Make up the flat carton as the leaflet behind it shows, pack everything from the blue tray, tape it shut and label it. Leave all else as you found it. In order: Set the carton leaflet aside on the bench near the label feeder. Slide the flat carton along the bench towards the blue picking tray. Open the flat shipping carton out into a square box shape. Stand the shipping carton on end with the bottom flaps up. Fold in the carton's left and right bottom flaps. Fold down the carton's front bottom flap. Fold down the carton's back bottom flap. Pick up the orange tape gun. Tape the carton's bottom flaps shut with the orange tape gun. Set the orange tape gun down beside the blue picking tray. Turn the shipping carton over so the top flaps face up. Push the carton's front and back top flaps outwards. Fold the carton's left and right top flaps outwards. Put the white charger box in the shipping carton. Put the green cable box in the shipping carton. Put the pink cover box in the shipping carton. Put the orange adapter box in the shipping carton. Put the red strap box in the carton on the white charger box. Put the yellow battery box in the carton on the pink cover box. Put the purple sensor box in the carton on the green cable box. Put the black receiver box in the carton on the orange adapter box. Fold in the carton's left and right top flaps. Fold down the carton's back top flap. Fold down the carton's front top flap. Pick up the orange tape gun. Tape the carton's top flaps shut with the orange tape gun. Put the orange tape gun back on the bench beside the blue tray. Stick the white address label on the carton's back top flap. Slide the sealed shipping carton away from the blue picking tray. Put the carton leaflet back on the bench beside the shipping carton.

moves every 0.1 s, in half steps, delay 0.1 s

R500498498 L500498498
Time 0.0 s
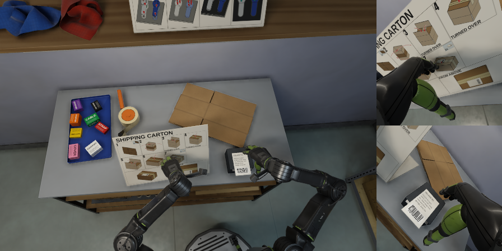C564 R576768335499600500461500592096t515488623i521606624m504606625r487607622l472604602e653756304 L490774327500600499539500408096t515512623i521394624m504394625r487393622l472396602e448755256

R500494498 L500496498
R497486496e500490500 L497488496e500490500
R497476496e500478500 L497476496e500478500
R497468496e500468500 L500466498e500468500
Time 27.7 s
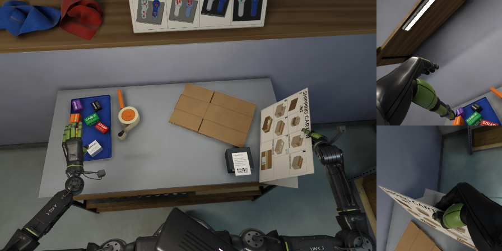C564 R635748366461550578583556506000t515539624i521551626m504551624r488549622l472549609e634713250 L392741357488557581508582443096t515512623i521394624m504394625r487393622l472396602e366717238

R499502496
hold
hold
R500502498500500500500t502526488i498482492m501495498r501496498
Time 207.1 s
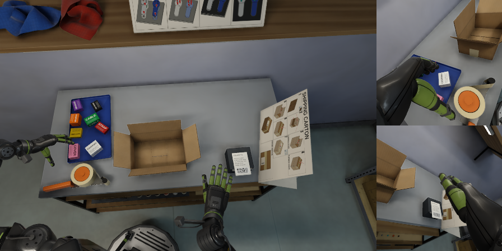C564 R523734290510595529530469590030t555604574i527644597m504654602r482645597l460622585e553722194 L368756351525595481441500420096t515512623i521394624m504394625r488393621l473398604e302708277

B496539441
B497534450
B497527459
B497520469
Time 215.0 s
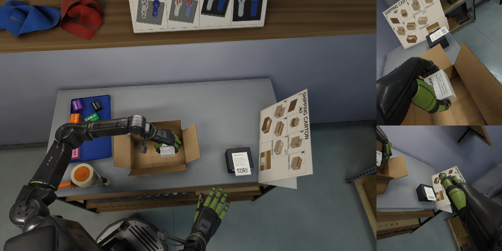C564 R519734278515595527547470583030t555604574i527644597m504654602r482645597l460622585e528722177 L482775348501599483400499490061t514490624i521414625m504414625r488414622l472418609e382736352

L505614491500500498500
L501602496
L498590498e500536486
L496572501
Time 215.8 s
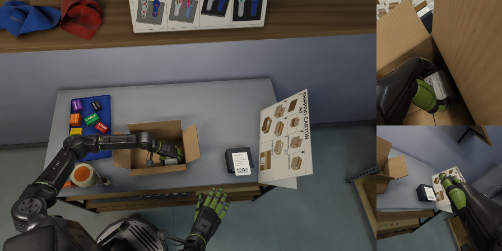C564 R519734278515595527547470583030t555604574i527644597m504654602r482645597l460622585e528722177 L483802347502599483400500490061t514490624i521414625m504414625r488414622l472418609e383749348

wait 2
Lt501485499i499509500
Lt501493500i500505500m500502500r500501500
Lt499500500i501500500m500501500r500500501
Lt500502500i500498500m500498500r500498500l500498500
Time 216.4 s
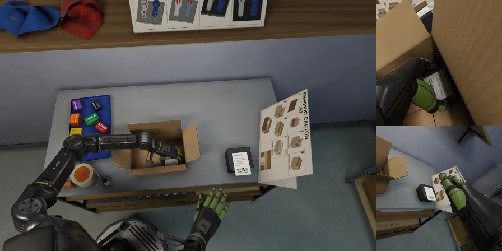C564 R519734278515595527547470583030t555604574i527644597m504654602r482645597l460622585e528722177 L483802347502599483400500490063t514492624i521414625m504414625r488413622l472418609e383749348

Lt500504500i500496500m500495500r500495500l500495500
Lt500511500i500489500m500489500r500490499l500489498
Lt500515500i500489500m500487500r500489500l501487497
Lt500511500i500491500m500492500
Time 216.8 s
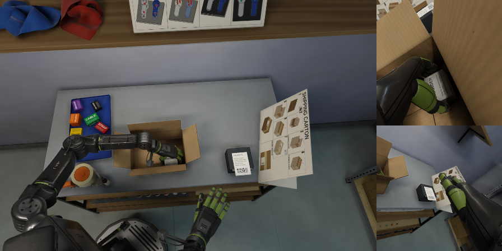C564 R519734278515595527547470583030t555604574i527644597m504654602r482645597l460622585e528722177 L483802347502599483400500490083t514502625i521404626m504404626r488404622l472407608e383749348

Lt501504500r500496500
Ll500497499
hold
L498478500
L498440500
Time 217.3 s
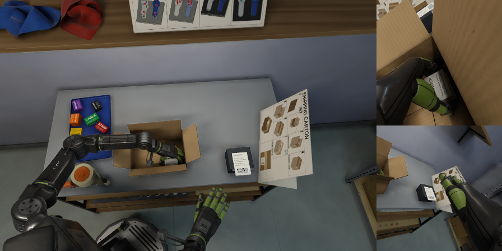C564 R519734278515595527547470583030t555604574i527644597m504654602r482645597l460622585e528722177 L483799348502599483400500490090t515506625i521400626m504400625r487400622l473402606e382749348

L494404503
L489386508
L484380512e493442519
L480378515
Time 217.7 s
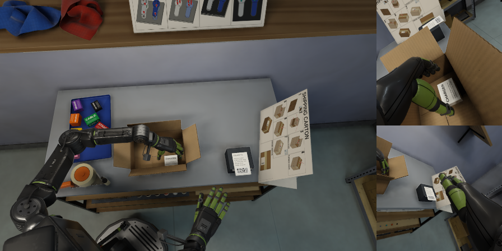C564 R519734278515595527547470583030t555604574i527644597m504654602r482645597l460622585e528722177 L481774350502599483400500490090t515506625i521400626m504400625r487400622l473402606e381739352

L462392514500498500500
L435416511502494502500
L407438511502492502500
L386454510502490502500
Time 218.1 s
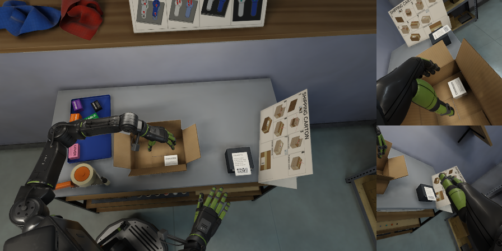C564 R519734278515595527547470583030t555604574i527644597m504654602r482645597l460622585e528722177 L468759352502599485401500487090t515506625i521400626m504400625r487400622l473402606e370730354

L376466512502488502500
L375474514504488501500
L376482522504488501500
L377490528503486504500
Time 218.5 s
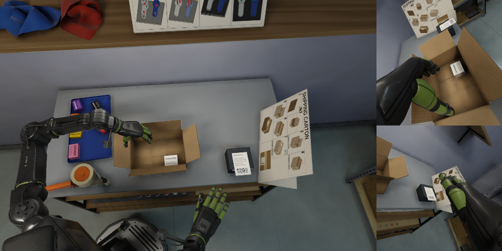C564 R518734278515595527547470583030t555604574i527644597m504654602r482645597l460622585e528722177 L438753357503599489403500476090t515506625i521400626m504400625r487400622l473402606e344726350

L380496535503486504500
L383504541505486503500
L386512549504486501500
L391520554504486501500
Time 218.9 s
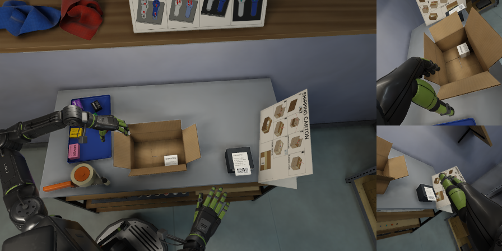C564 R518734278515595527547470583030t555604574i527644597m504654602r482645597l460622585e528722177 L413754367502600492406499465090t515506625i521400626m504400625r487400622l473402606e322720338

L396528561505486503500
L402536566505486503500
L411542571504486501500
L418548574506486501500
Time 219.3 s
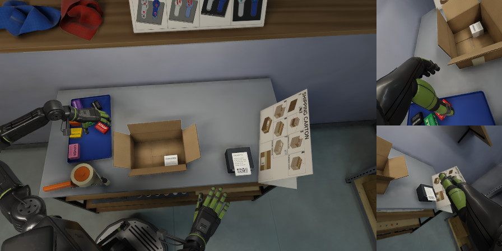C564 R518734278515595527547470583030t555604574i527644597m504654602r482645597l460622585e528722177 L394762380502600495410499457090t515506625i521400626m504400625r487400622l473402606e311715328

L426556579507486503500
L433564582505486503500
L441568583504486501500
L441568585506486501500
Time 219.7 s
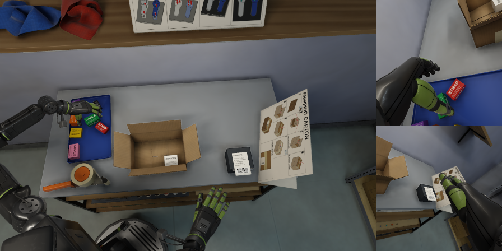C564 R518734278515595527547470583030t555604574i527644597m504654602r482645597l460622585e528722177 L379775398501600498415500447090t515506625i521400626m504400625r487400622l473402606e312716329

L457552565504490501500
L480522529502496502500
hold
hold
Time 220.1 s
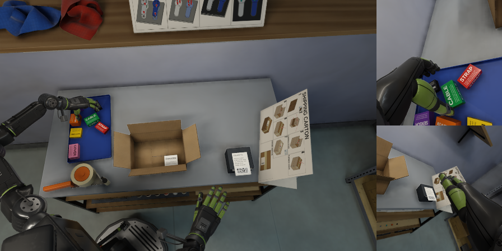C564 R518734278515595526547470583030t555604574i527644597m504654602r482645597l460622585e528722177 L373783407500600499417500444090t515506625i521400626m504400625r487400622l473402606e315719332

hold
hold
hold
L502498498
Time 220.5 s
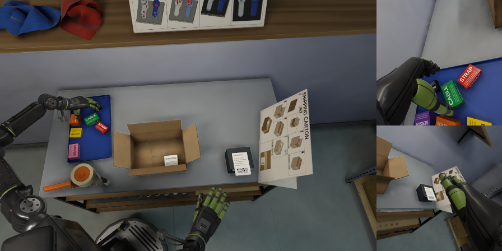C564 R518734278515595526547470583030t555604574i527644597m504654602r482645597l460622585e528722177 L373783407500600500417500444090t515506625i521400626m504400625r487400622l473402606e315719332

hold
L501496496
hold
hold
L500528498r500501500l500499500
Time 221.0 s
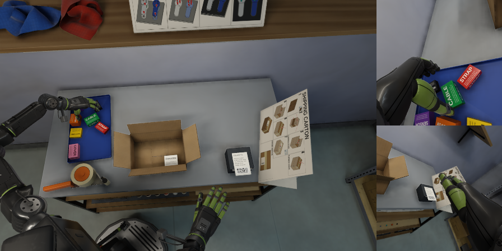C564 R518734278515595526547470583030t555604574i527644597m504654602r482645597l460622585e528722177 L373783407500600500417500444090t515506625i521400626m504400625r487400622l473402606e315719332

L500560498t500495501i500502501m500501500
L498574498500502500500t500499500i500501500m501500500
L498572498t500495501i500503500m500501500
L498560498t500491501i500505500m500503500
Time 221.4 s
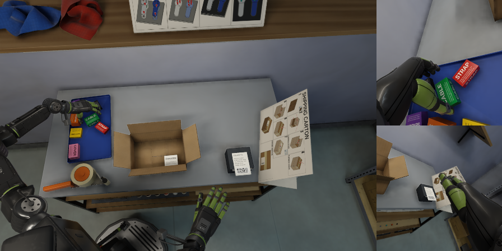C564 R518734278515595526547470583030t555604574i527644597m504654602r482645597l460622585e528722177 L373797407500600500417500445086t515503625i521402626m504401625r487401622l473401605e318723335

L499544496t500486501i500507501m500504500
L499522496t500502500i500499500m500501500
Lt500509498i500496499m500499500
Lt500511498
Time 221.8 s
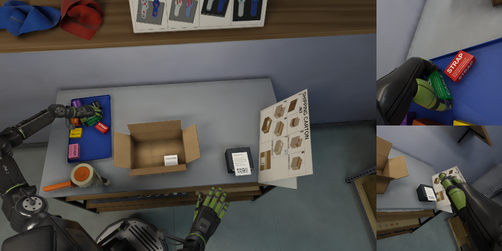C564 R518734278515595526547470583030t555604574i527644597m504654602r482645597l460622585e528722177 L373804407500600500417500445077t515497626i521406626m504404625r487401622l473401605e319725335

hold
Lt500497500i500505500m500505500r500505500l500501501
Lt500495500
Li500506500m500505500r500505500l500502501
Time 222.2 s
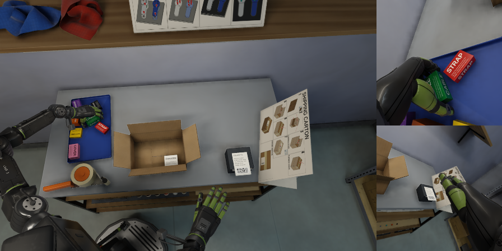C564 R518734278515595526547470583030t555604574i527644597m504654602r482645597l460622585e528722177 L373804407500600500417500445083t515503625i521405625m504405625r488404622l472401605e319725335

Lt500496500i500505500m500505500r500505500l500505502
Lt500496500i500505500m500505500r500505500l500505502
Lt500496500i500505500m500505500r500505500l500505502
Lt500496500i500505500m500505500r500505500l500506501
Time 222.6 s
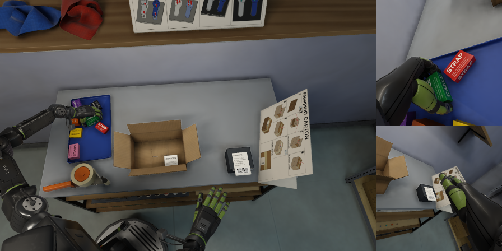C564 R518734278515595526547470583030t555604574i527644597m504654602r482645597l460622585e528722177 L373804407500600500417500445071t515497625i521412625m504411625r488410622l473410609e319725335

Lt499500500i500501500m500500499r500506500l499505500
Lt500494500i500502500m500501499r500505500
Lt500488500i500504500m500501500r500501500
Lt500484500i500507500m500503500r500502500
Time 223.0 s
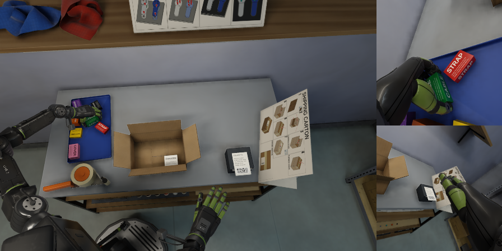C564 R518734278515595526547470583030t555604574i527644597m504654602r482645597l460622585e528722177 L373804407500600500417500445070t516497624i521413625m504412625r487414622l472415609e319725335

Li500508500
Lt500485500i500510500m500506500l500502500
hold
Lr500503500
L500490498t499485500r500503500
L500454498
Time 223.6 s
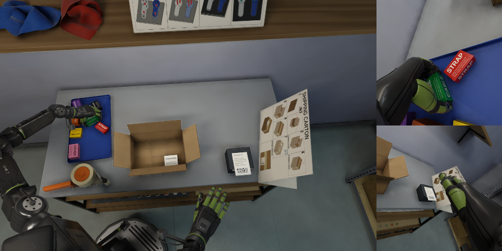C564 R518734278515595526547470583030t555604574i527644597m504654602r482645597l460622585e528722177 L373803407500600500417500445066t516496625i521414625m504414625r487414622l472416609e319725335

L503416495
L522398487502504500500
L544396480500506500500
L559396473500508500500
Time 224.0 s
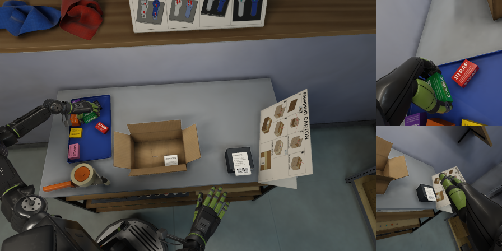C564 R518734278515595526547470583030t555604574i527644597m504654602r482645597l460622585e528722177 L376787406500600501416500446066t515496625i521414625m504414625r487414622l472416609e316720333

L568396470500510500500
L572396468500510500500
L572398468500510500500
L576404467500510500500
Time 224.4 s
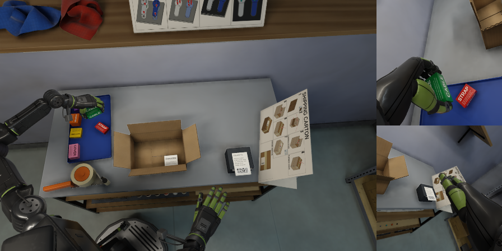C564 R518734278515595526547470583030t555604574i527644597m504654602r482645597l460622585e528722177 L391765400500600501412500452066t515496625i521414625m504414625r487414622l472416609e319720336

L582412464500510500500
L587418461500512500500
L593426458500514500500e569502545
L599436456500514500500e577498544
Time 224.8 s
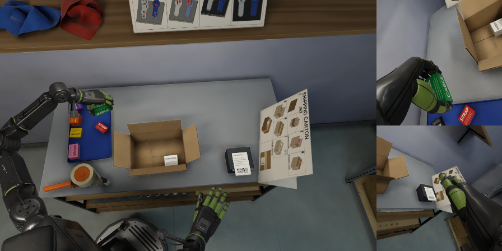C564 R518734278515595526547470583030t555604574i527644597m504654602r482645597l460622585e528722177 L412744391500600500408500461066t515496625i521414625m504414625r487414622l472416609e331722344

L603446455500514500500e583494541
L607462455500514500500
L608476452500514498500
L610496452500516498500
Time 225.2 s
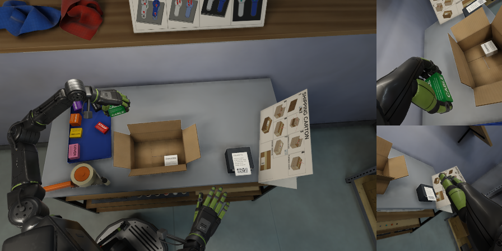C564 R518734278515595526547470583030t555604574i527644597m504654602r482645597l460622585e528722177 L433736383499600500405500469066t515496625i521414625m504414625r487414622l472416609e350721352

L608512452500516500500
L605530455500514500500
L601544457500512498500
L595562458500512498500
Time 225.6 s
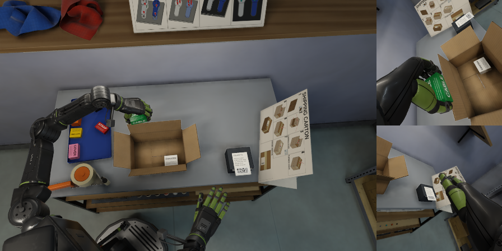C564 R519734278515595526547470583030t555604574i527644597m504654602r482645597l460622585e528722177 L456741373500600500402500480066t515496625i521414625m504414625r487414622l472416609e368724355

L589572461500512500500
L578582467502512500500e557532492
L563590475502510498500e545536490
L538602484e525546488
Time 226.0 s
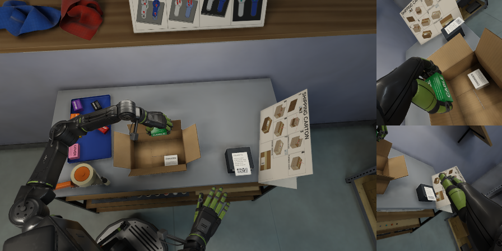C564 R519734278515595527547470583030t555604574i527644597m504654602r482645597l460622585e528722177 L476758365499600500401499489066t515496625i521414625m504414625r487414622l472416609e381732353

L519614493e510554486
L508616499e502552486
L502610500
L500600498
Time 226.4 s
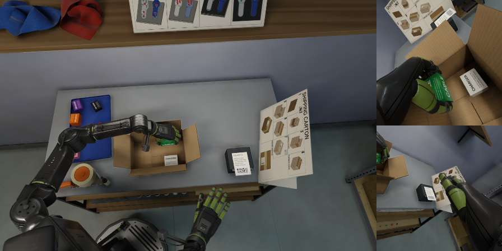C564 R519734278515595527547470583030t555604574i527644597m504654602r482645597l460622585e528722177 L480785364500600500400500490066t515496625i521414625m504414625r487414622l472416609e382743350

L498590498
L498570500
L498550500
L498526500
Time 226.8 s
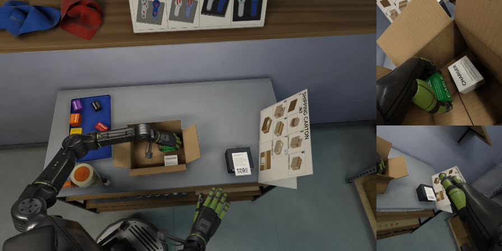C564 R519734278515595527547470583030t555604574i527644597m504654602r482645597l460622585e528722177 L481801364500600500400500490066t515496625i521414625m504414625r487414622l472416609e383750347

hold
hold
hold
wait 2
L494496501
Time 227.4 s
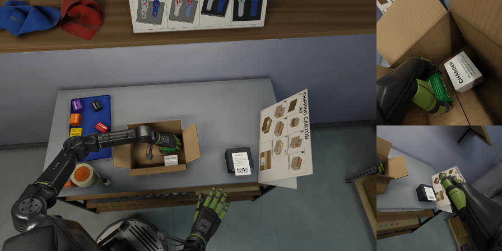C564 R519734278515595527547470583030t555604574i527644597m504654602r482645597l460622585e528722177 L481803364500600500400500490066t515496625i521414625m504414625r487414622l472416609e383751347

hold
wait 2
Lt500492500i500504500m500502500r500501500
Lt501500500i500501500m500501500r500501500
Lt500502500i500498500m500498500r500498500l500498500
